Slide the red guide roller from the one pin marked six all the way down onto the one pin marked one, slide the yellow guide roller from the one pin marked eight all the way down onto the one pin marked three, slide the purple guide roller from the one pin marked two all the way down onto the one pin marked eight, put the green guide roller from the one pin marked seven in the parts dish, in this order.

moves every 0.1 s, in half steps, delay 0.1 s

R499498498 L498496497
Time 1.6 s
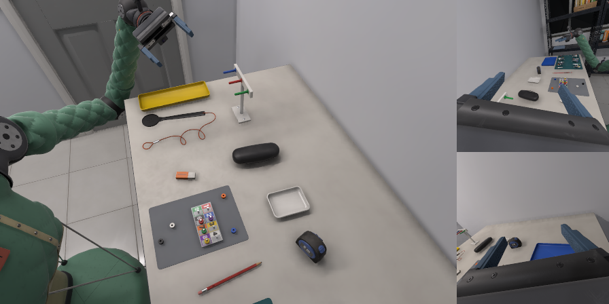C553 R534616228573515566566511425110e432713164 L461597415564515425427541445110e365697468

Le485490509
L497498499e461472524
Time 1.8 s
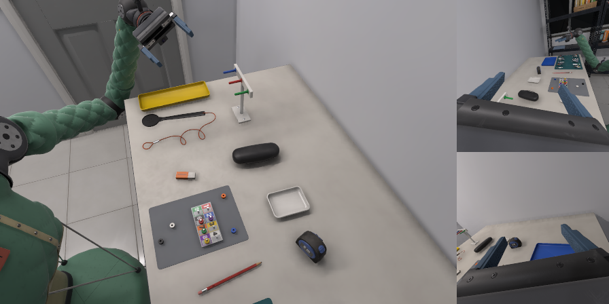C553 R534616229573515566566511425110e432713164 L461596415564515425427541445110e364696469

Le445460533
Le444456534
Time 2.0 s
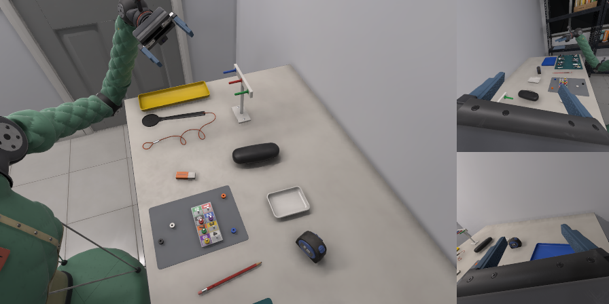C553 R534616229573515566566511425110e432713164 L461597415564515425427541445110e357692472

Le446454530
Le448452527
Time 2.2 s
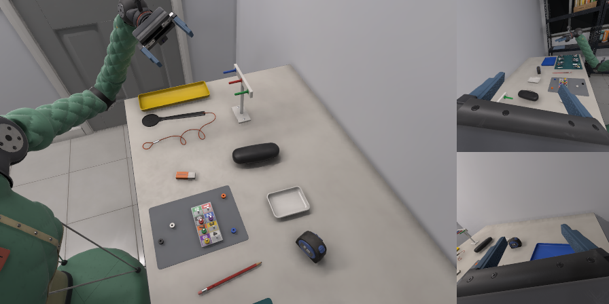C553 R534616228573515566566511425110e432713163 L461597415564515425427541445110e351687476

R498498497 Le450450526
Le452448525
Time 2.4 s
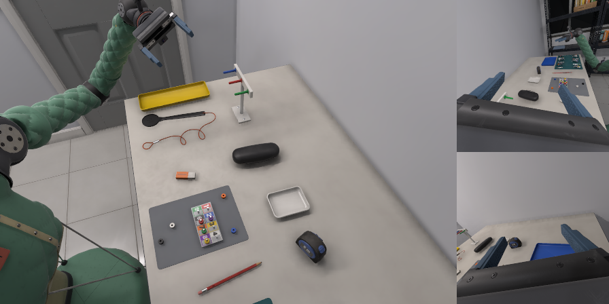C553 R534616228573515566566511425110e432713164 L461597415564515425427541445110e345682478

L498496497e458450523
Le459448520
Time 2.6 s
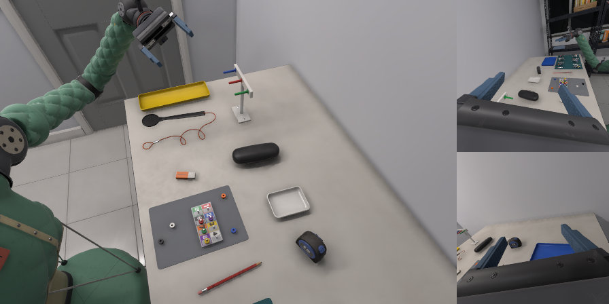C553 R534616228573515566566511425110e432713163 L461597415564515425427541445110e340677481

Le460448519
Le465448516
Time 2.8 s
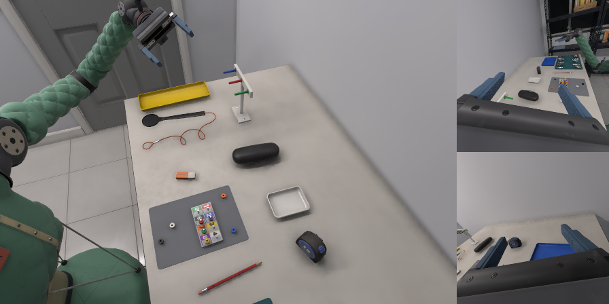C553 R534616228573515566566511425110e432713164 L461596415564515425427541445110e335672483

Le469450514
Le472452512
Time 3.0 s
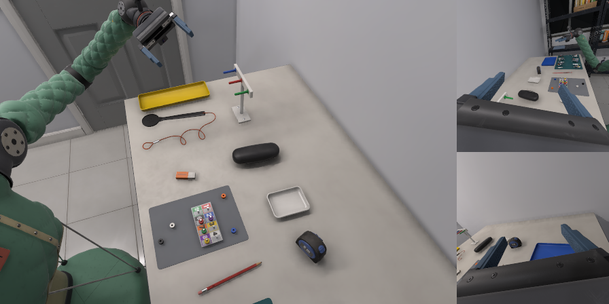C553 R534616228573515566566511425110e432713163 L461596415564515425427541445110e332667484

hold
hold
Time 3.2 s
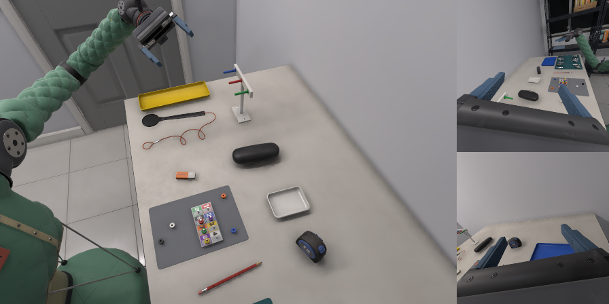C553 R534616228573515566566511425110e432713163 L461596415564515425427541445110e330664485

R499498498
hold
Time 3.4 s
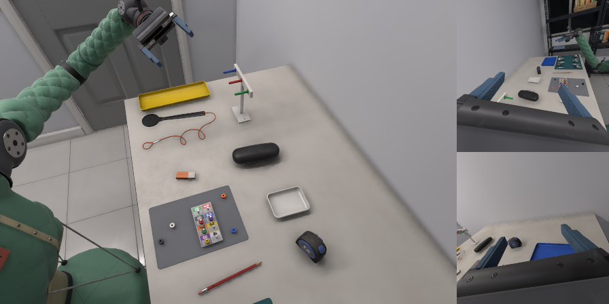C553 R534616228573515566566511425110e432713163 L461596415564514425427541445110e330664485

hold
L499508479501500502460
L503524458501502506460
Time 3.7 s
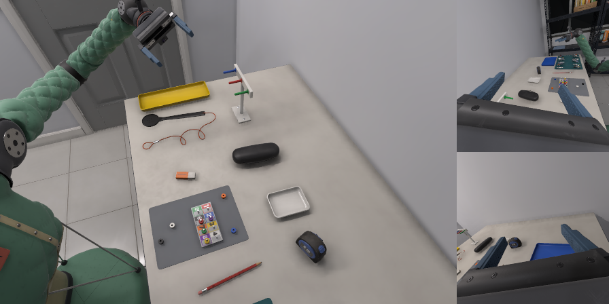C553 R534616228573515566566511425110e432713163 L461597414564515425427541445110e330664485

L509540434503502512460e498452513
L511552414504502514460e494430518
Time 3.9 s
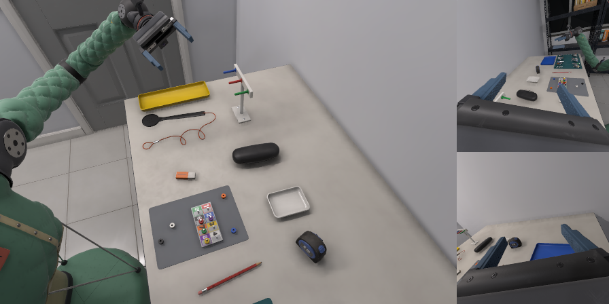C553 R534616228573515566566511425110e432713163 L462601409563517425425539446082e329660486

L511558407504502514460
L510558408502502515465
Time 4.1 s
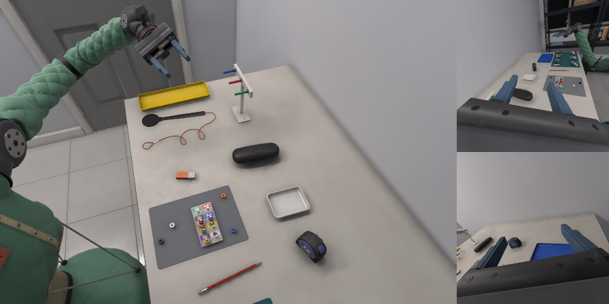C553 R534616228573515566566511425110e432713164 L464607399562522424423535447042e329651488

L506548421504502514500
L506538436504502511500
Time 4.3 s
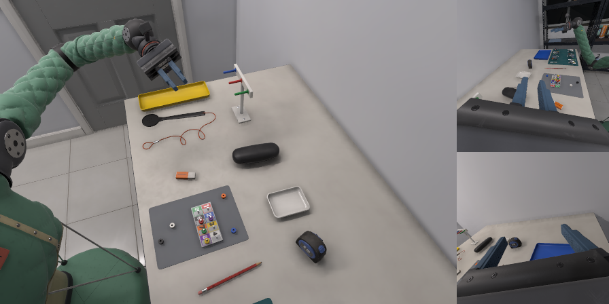C553 R534616228573515566566511425110e432713164 L465613390560526424420531448018e330641489

L503534442502502511500
L503534442501502509500
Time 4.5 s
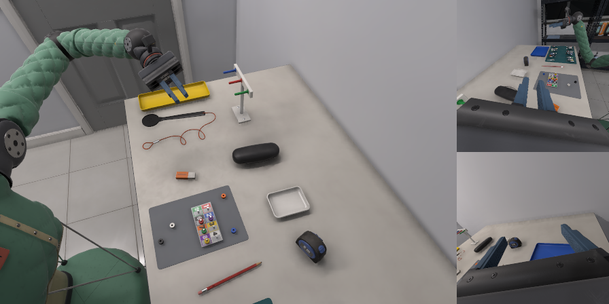C553 R534616228573515566566511425110e432713164 L466619381557530424418527449018e331626490

L503534442502502508500
L503534440503502510500
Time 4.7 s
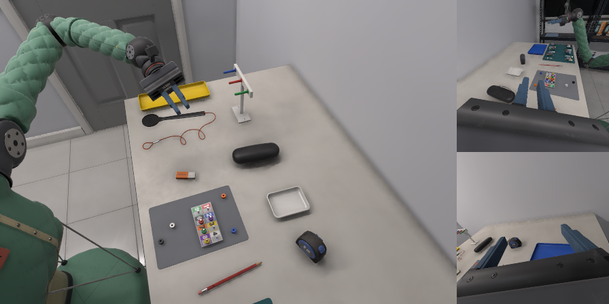C553 R534616228573515566566511425110e432713164 L467622377556532424417526450018e333607489

L506540433503502512500e571358471
L507548423504502514500e592362463
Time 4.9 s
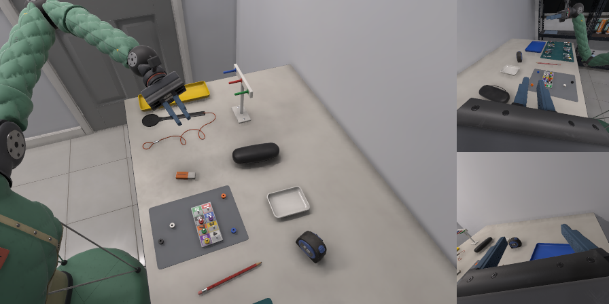C553 R534616228573515566565511425110e432713164 L468626370554535424416523451018e340592486

R499498498 L509554415504502514500e612384458
L512558411502502515500e626410454
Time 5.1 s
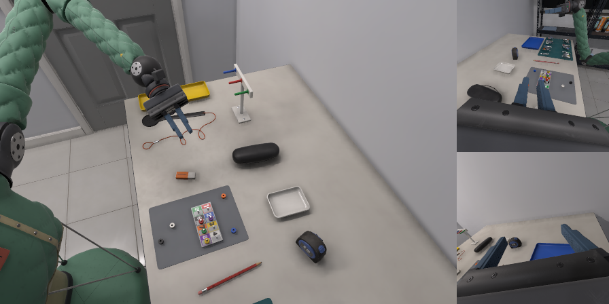C553 R534616228573515566565511425110e432713164 L469634358551540424414518452018e351578482

L512560411502502515500
L511562409504504514500
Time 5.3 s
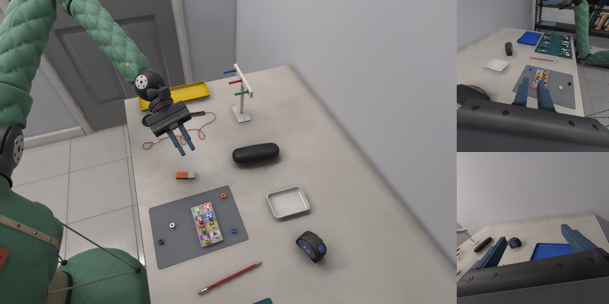C553 R534616228573515566565511425110e432713163 L471641348548544424413513453018e365570476

L513560413504504514500
L514562412502502515500
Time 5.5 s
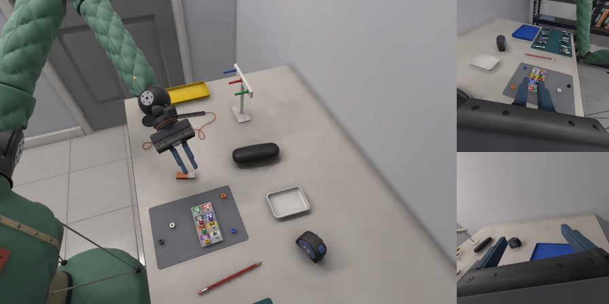C553 R534616228573515566565511425110e432713163 L473647341545547424412510454018e380565470

L514560419502502515500
L513550436503502512500
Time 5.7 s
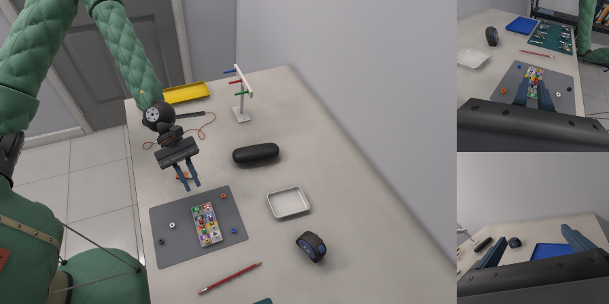C553 R534616228573515566565511425110e432713163 L474654332542550424411505455018e394563463

L511534456501502509500
L504518476
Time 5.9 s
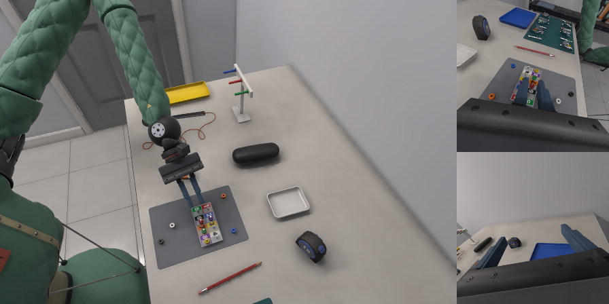C553 R534616228573515566565511425110e432713163 L476660325539553424410502455018e402563458

L500506493
L499500498500500500500
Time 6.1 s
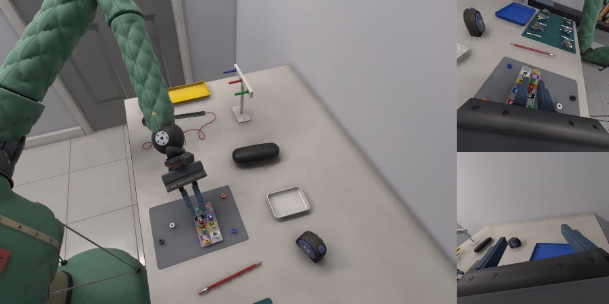C553 R534616228573515566565511425110e432713163 L477662323538553424410500456018e404564458

hold
hold
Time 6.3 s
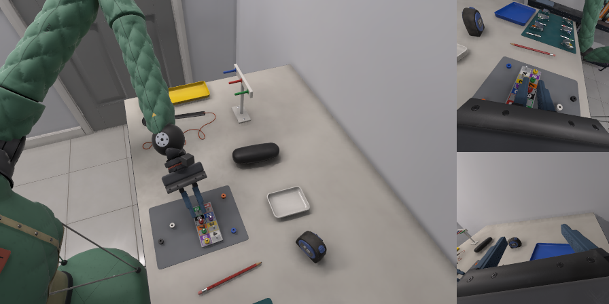C553 R534616228573515566565511425110e432713163 L477662323538553424410500456018e405564457

hold
hold
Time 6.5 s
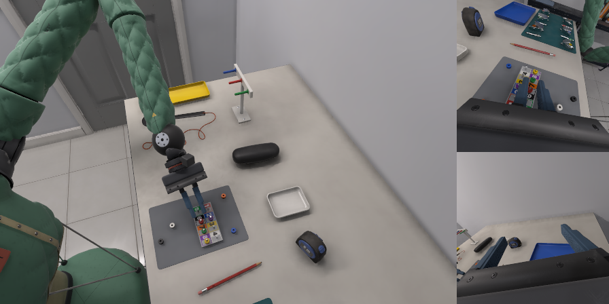C553 R534616228573515566565511425110e432713163 L477662323538553424410500456018e405564457

R497496502
L495496503
L495494503
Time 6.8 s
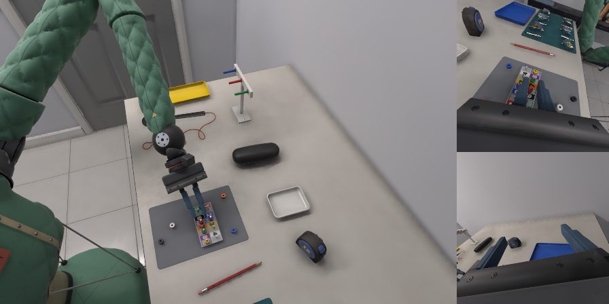C553 R534616228573515566566511425110e432713163 L477662323538553424410500456018e404564458

hold
hold
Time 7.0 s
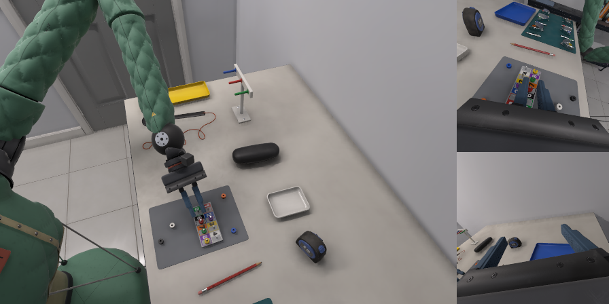C553 R534616228573515566566511425110e432713163 L476661323538553424410500456018e404563458

L500502500
L503516493
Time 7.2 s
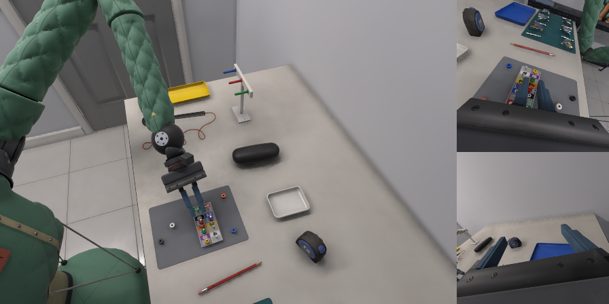C553 R534616228573515566566511425110e432713163 L476661323538553424410500456018e404564458

L505530485
L504530488
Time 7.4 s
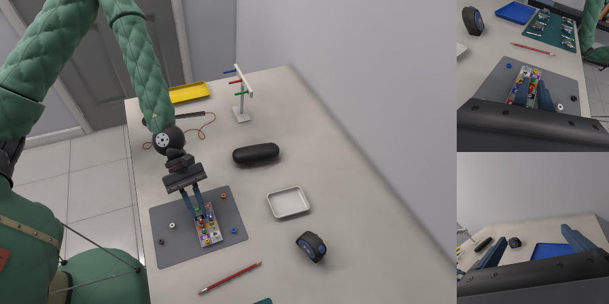C553 R534616228573515566566511425110e432713163 L477665321538553424410500456018e408566456

L501524497
L497516502
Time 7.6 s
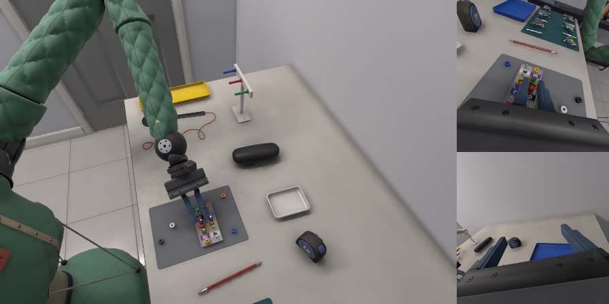C553 R534616228573515566566511425110e432713163 L478668321538553424410500456018e410568456

L497510502
R497496502 L497506502
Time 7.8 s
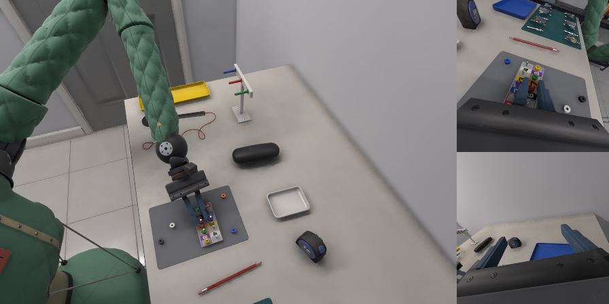C553 R534616228573515566566511425110e432713163 L478670321538553424410500456018e411569457

L498502501
hold
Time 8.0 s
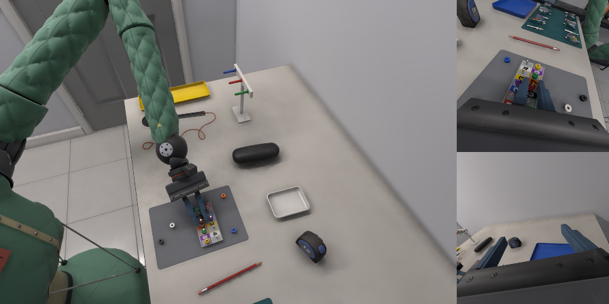C553 R534616228573515566566511425110e432713163 L478670321538553424410500456018e411570457

L498496501500500500482
hold
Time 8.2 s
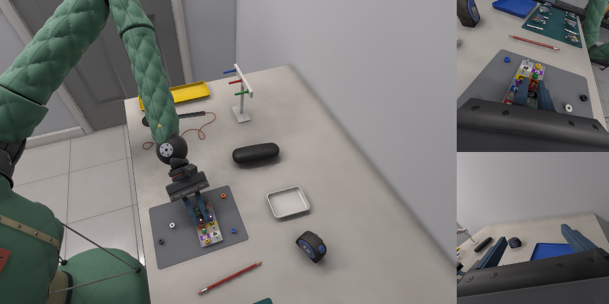C553 R534616228573515566566511425110e432713163 L478670321538553424410500456018e411570457

hold
hold
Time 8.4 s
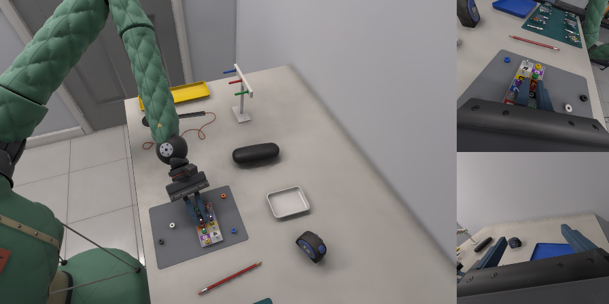C553 R534616228573515566566511425110e432713163 L478670321538553424410500456013e411570457

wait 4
L497498499
hold
hold
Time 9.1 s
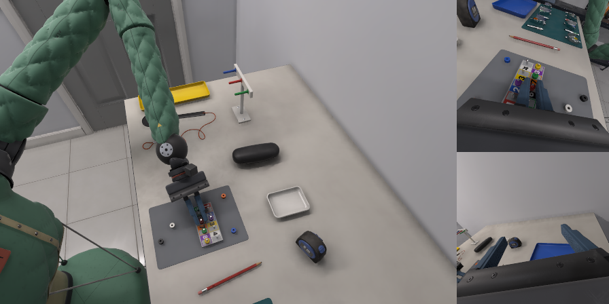C553 R534616228573515566566511425110e432713163 L478670321538553424410500456013e411570456

L497494499
L497488499
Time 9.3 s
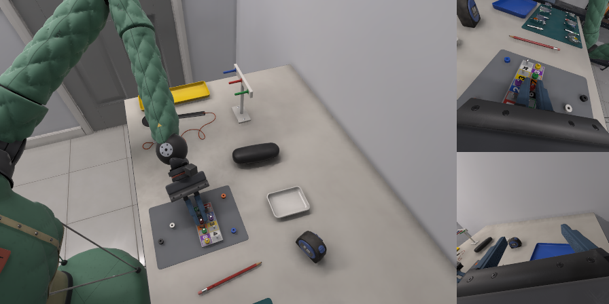C553 R534616228573515566566511425110e432713163 L478670321538553424410500456013e411569456

L497480499
L497476499
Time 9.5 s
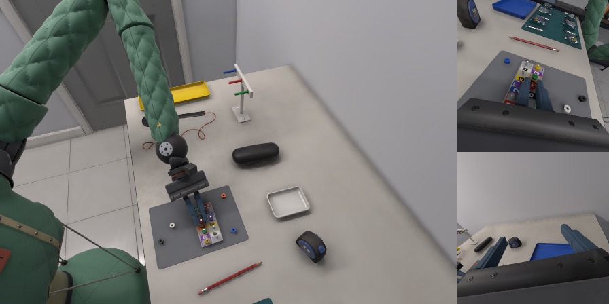C553 R534616228573515566566511425110e432713163 L478667321538553424410500456013e410568456

L497476499
L499476503
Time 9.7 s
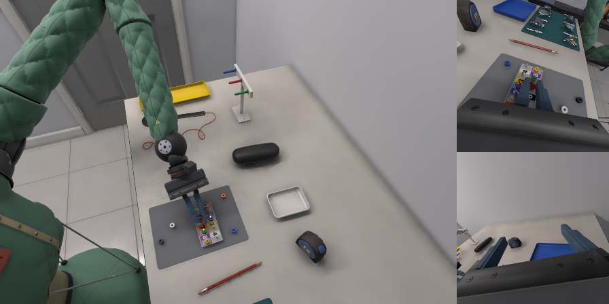C553 R534616228573515566566511425110e432713163 L478666321538553424410500456013e409566456

L507482519
L517488536
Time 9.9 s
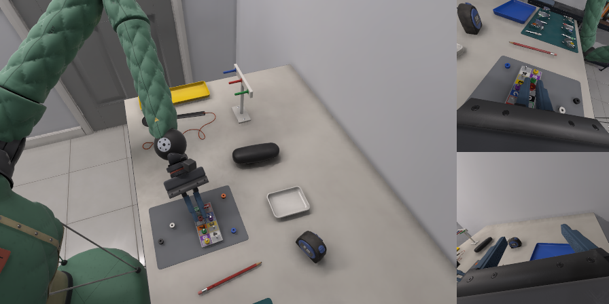C553 R534616228573515566566511425110e432713163 L478664322538553424410500456013e407565457

L520498544
L515506540
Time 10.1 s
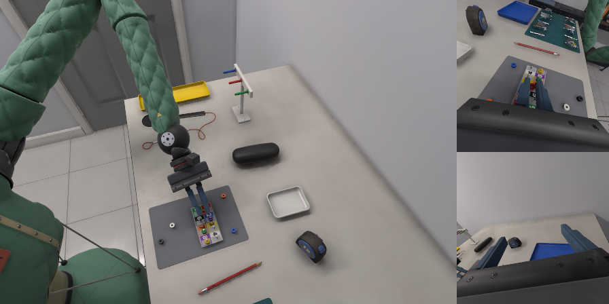C553 R534616228573515566566511425110e432713163 L481664328538553424410500456013e404568460

L510506524
L502504508
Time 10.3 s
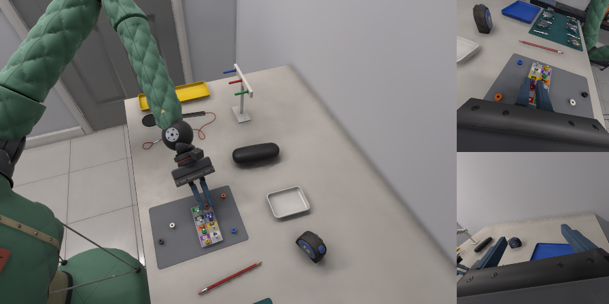C553 R534616228573515566566511425110e432713163 L482665330537553424410500456013e402570462

hold
L497498499
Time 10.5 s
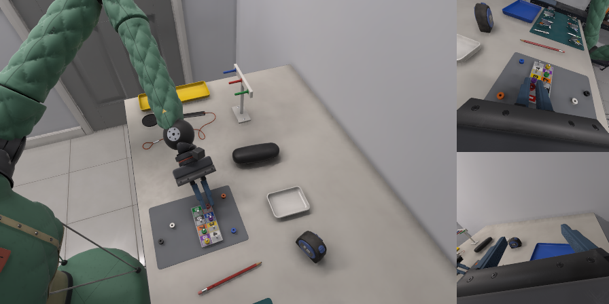C553 R534616228573515566566511425110e432713163 L482665330538553424410500456013e403570462

L497498499
hold
L498498501
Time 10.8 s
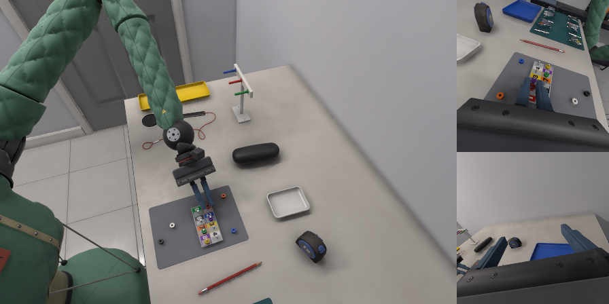C553 R534616228573515566566511425110e432713163 L482665330538553424410500456013e403570462

hold
L496502500
L496504500
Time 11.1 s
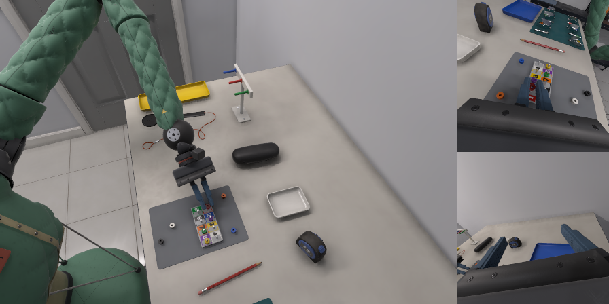C553 R534616228573515566566511425110e432713163 L482666330538553424410500456013e403570462

L498506501
L498508501
